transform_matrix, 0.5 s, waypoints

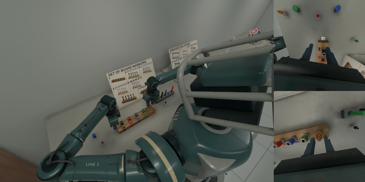R 407 -57 107, 0 1 -100, 2 -100 -1, 30. L 378 240 142, -1 0 -100, 98 -18 -1, 42. Base. Camera -17 331 811, 59 -38 -71, -54 -84 0
right matrix: 1.000 0.025 -0.005 0.407 0.025 -1.000 0.008 -0.057 -0.004 -0.009 -1.000 0.107; gripper: 0.030
left matrix: 0.180 0.984 -0.005 0.378 0.984 -0.180 -0.001 0.240 -0.002 -0.005 -1.000 0.142; gripper: 0.042
base: 0.000 0.000 0.000

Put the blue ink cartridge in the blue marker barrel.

right matrix: 1.000 0.023 0.005 0.424 0.023 -1.000 0.000 -0.120 0.005 0.000 -1.000 0.141
left matrix: 0.184 0.983 -0.010 0.378 0.983 -0.184 -0.004 0.240 -0.006 -0.009 -1.000 0.142
